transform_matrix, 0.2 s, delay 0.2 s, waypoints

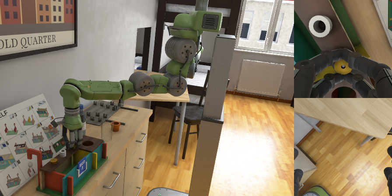R 161 -721 225, 34 -28 -90, -71 -71 -5, 126, tips 18 -74 147, 18 74 147, -18 74 147, -18 -74 147. L 447 528 112, 0 -1 -100, 86 -51 0, 0, tips 19 2 145, 18 -4 146, -18 -2 145, -18 4 146. Base. Camera -92 1393 686, 24 -92 -32, -96 -28 9
right matrix: 0.620 -0.706 0.343 0.161 -0.650 -0.706 -0.280 -0.721 0.440 -0.050 -0.897 0.225; gripper: 0.126; thumb: 0.018 -0.074 0.147; index: 0.018 0.074 0.147; middle: -0.018 0.074 0.147; ring: -0.018 -0.074 0.147
left matrix: 0.514 0.858 -0.002 0.447 0.858 -0.514 -0.005 0.528 -0.006 0.001 -1.000 0.112; gripper: 0.000; thumb: 0.019 0.002 0.145; index: 0.018 -0.004 0.146; middle: -0.018 -0.002 0.145; ring: -0.018 0.004 0.146
base: 0.000 0.000 0.000

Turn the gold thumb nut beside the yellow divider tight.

right matrix: 0.627 -0.700 0.343 0.161 -0.645 -0.713 -0.274 -0.722 0.437 -0.050 -0.898 0.225
left matrix: 0.970 0.245 0.000 0.447 0.245 -0.970 -0.004 0.528 -0.001 0.003 -1.000 0.113; thumb: 0.018 -0.008 0.140; index: 0.018 0.014 0.136; middle: -0.018 0.014 0.137; ring: -0.018 -0.014 0.136
